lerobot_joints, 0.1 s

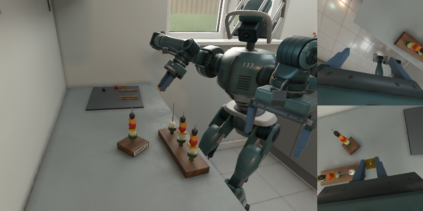R joints 114 33 -92 118 -104 98 99, 466 -123 203, 58 -18 -80, -30 -95 0, 27. L joints 123 50 -108 70 -74 104 -161, 512 381 232, 0 0 -100, 0 -100 0, 110. Torso joints 275. Base. Camera 989 547 508, -55 -72 -42, -80 59 3
{"right_j1.pos": 113.7, "right_j2.pos": 33.2, "right_j3.pos": -91.9, "right_j4.pos": 117.7, "right_j5.pos": -104.0, "right_j6.pos": 97.5, "right_j7.pos": 99.0, "right_grip.pos": 24, "left_j1.pos": 122.6, "left_j2.pos": 50.4, "left_j3.pos": -107.5, "left_j4.pos": 70.2, "left_j5.pos": -73.6, "left_j6.pos": 104.4, "left_j7.pos": -161.2, "left_grip.pos": 100, "t1.pos": 274.8, "forward.pos": 0.0, "left.pos": 0.0, "turn_left.pos": 0.0}

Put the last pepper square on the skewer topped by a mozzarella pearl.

{"right_j1.pos": 114.1, "right_j2.pos": 21.4, "right_j3.pos": -90.0, "right_j4.pos": 111.0, "right_j5.pos": -101.9, "right_j6.pos": 100.1, "right_j7.pos": 103.7, "right_grip.pos": 22, "left_j1.pos": 122.6, "left_j2.pos": 50.3, "left_j3.pos": -107.5, "left_j4.pos": 70.2, "left_j5.pos": -73.5, "left_j6.pos": 104.5, "left_j7.pos": -161.2, "left_grip.pos": 100, "t1.pos": 274.7, "forward.pos": -0.1, "left.pos": 0.0, "turn_left.pos": 0.0}
